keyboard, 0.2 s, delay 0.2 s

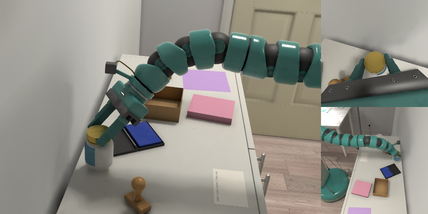R -105 542 801, -64 71 -30, -43 0 90, 55. Camera 644, 4 50 87, 100 -7 0

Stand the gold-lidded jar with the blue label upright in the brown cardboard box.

> d16 r22 w30 e2 x6
